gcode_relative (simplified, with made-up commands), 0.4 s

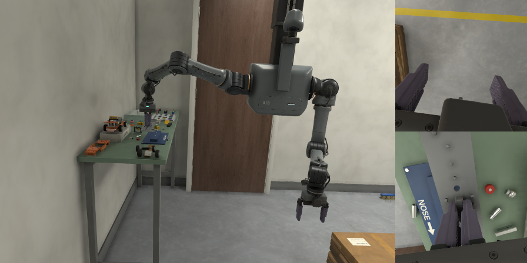R -9 -745 962, 0 0 -100, 11 -99 0, 9. L 450 108 683, 0 0 -100, 0 -100 0, 94. Base. Camera 1533 -353 1325, -97 -6 -25, -7 100 5

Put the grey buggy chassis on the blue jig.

T1 G91 G1 X-51.1 Y32.3 Z-30.4 A-0.1 B-0.3 C-0.9 S0.0
